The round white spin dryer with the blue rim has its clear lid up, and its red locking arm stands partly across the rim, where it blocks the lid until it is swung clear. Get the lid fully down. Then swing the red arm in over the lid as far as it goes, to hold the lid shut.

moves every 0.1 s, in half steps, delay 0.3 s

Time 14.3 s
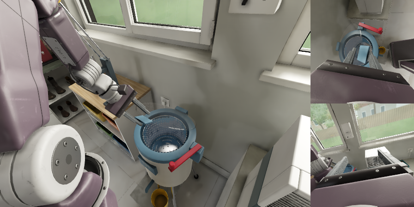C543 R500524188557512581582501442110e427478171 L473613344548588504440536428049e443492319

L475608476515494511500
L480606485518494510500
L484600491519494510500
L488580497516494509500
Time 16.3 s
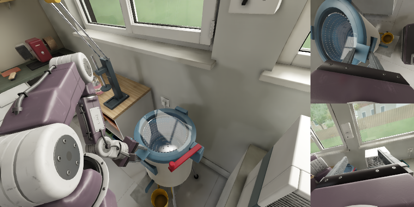C543 R500524188557512581582501442110e427478171 L463662334535588532443547433049e432547343

L550462491478480491500
L552468494474476489500
L554470495474476489500
L554470490474476489500
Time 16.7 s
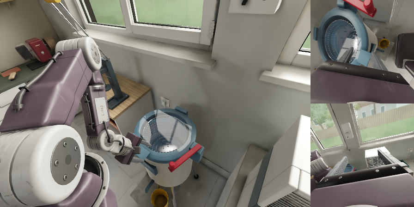C543 R500524188557512581582501442110e427478171 L470652330536590526451542424064e442538344

L552472485474476489500
L550474480475476492500
L550476473474476494500
L548480464473476493500
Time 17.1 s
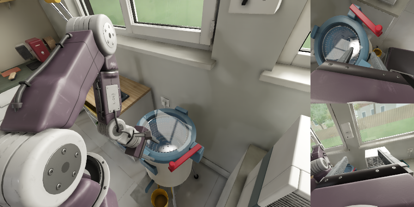C543 R500524189557512581582501442110e427478171 L481646329538591515468529410064e457526341

L542488457473476493500
L536502450476478494500
L531518448480480496500
L526536459488488497500
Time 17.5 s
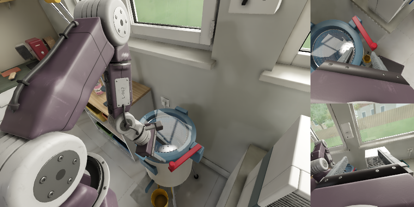C543 R500524188557512581582501442110e427478171 L491642323540591505486512402064e468519336

L522546474494496498474
L514544487
L508532497500500500500
L504516502
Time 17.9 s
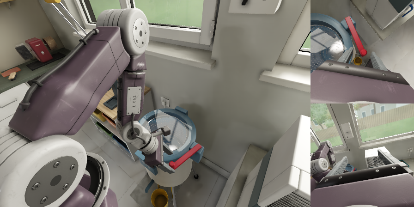C543 R500524188557512581582501442110e427478171 L498647314542591499497500400064e478524334

hold
hold
L499498497500500500481
hold
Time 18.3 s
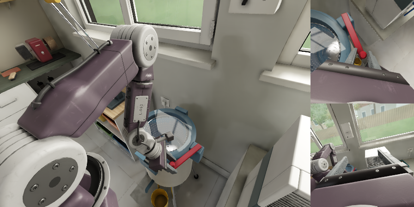C543 R500524189557512581582501442110e427478171 L499653313542591499498500400038e482532335

hold
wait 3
L493498512500508500500
L487498525500518500500
L478498543501526498500
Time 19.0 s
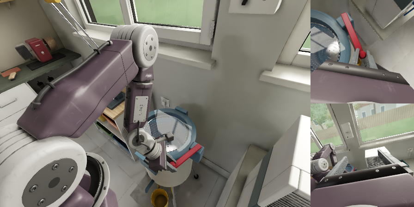C543 R500524188557512581582501442110e427478171 L499653313542591499498500400023e482532335

L473498558501532498500
L476498568503536499500
L480498574502536501500
L487498577502536501500
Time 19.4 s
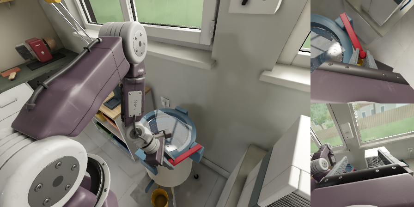C543 R501524187557512581582501442110e427478171 L497653317542590492483499402024e476531337

L494498580504536502500
L501498579504536500500
L509498577504536500500
L516498576502534501500
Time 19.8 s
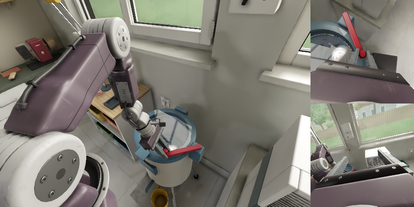C543 R500524188557512581582501442110e427478171 L492653329538590480456499410024e466528340

L522498577502534501500
L528498573504536502500
L533500566504534500500
L536500559504530500500
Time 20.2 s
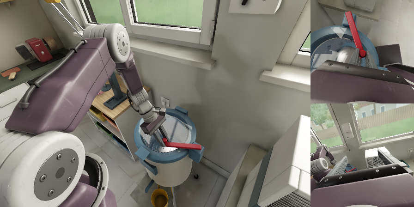C543 R499524188557512581582501442110e427478171 L493653343532590470433499426024e465531341

L535500550504526502505
L534500538504520502500
L528500527503514499500
L523500516502510501500
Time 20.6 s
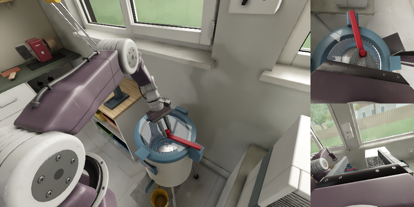C543 R499524188557512581582501442110e427478171 L497653355523590464416500445024e469541342

L519500510502508501500
L518500510
L518500510503500499500
hold
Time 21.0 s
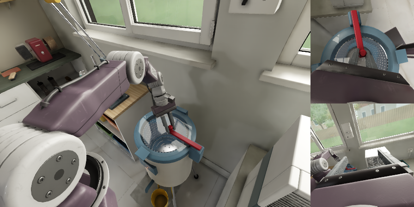C543 R500524189557512581582501442110e427478171 L500653360519590461411499455024e472549341

hold
hold
L509498504503498499540
L502494501503498499540
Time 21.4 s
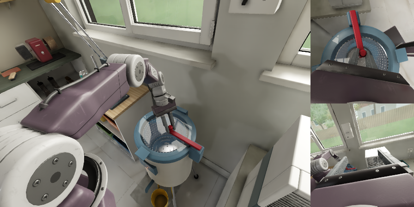C543 R499524188557512581582501442110e427478171 L500653359518590461410499457024e472551341

L495478507502498501540
L487458514500498500514
L484432523
L480416531
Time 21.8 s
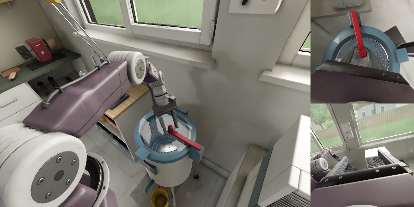C543 R500524189557512581581501442110e427478171 L501652360518591462410500457064e472549341

L482412533
L482418532
L487434525
L491454516
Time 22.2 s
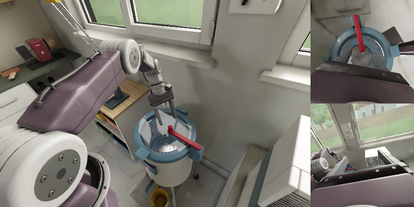C543 R500524188557512581582501442110e427478171 L498638366519591462410500456070e470541341

L495476507
hold
hold
hold
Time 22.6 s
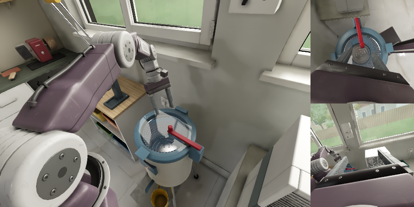C543 R500524189557512581582501442110e427478171 L495627371519591462410500456070e467536342

hold
hold
hold
L499498497
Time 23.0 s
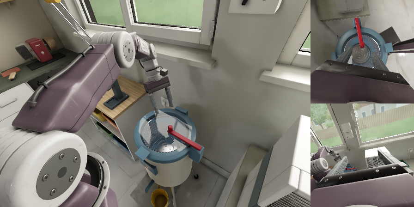C543 R500524189557512581582501442110e427478171 L495626371519591462410500456070e467536342

hold
hold
hold
hold
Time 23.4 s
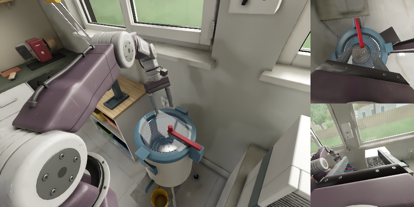C543 R500524189557512581582501442110e427478171 L495626371519591462410500456070e467536342

hold
hold
hold
hold
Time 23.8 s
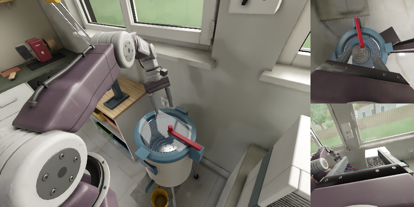C543 R500524189557512581582501442110e427478171 L495626371519591462410500456070e467536342

hold
hold
hold
hold
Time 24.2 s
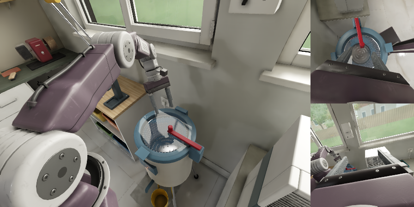C543 R500524189557512581582501442110e427478171 L495626371519591462410500456070e467536342

hold
hold
hold
hold
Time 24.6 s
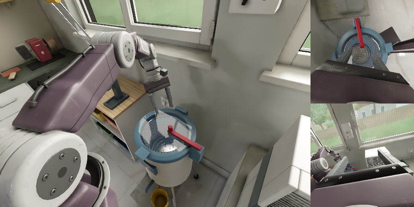C543 R500524189557512581582501442110e427478171 L495626371519591462410500456070e467536342

done
